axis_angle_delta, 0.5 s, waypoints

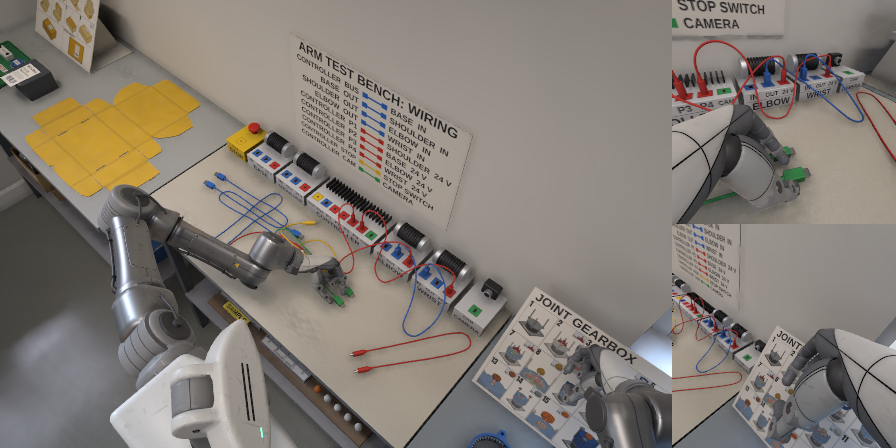R 562 -331 1123, -13 32 -94, 93 37 0, 10, tips 17 32 122, 18 70 124, 7 47 81, -11 43 71. L 531 213 823, -9 -58 -81, -99 15 1, 12, tips 15 -31 134, 17 -71 135, 7 -47 80, -11 -43 72. Base. Camera 11 -271 2058, 45 42 -79, 68 -73 0

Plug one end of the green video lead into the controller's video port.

right position: 0.0 0.0 0.0; rotation: -1.00 0.01 0.00 0.1; gripper: 1.0; thumb: 0.0 0.0 0.0; index: 0.0 0.0 0.0; middle: 0.0 0.0 -0.1; ring: 0.0 0.0 0.0
left position: 0.0 -0.3 -1.0; rotation: -0.06 0.39 0.92 0.5; index: 0.0 0.0 0.0; middle: -0.1 0.0 -0.1; ring: 0.0 0.0 0.0
base: 0.0 0.0 0.0
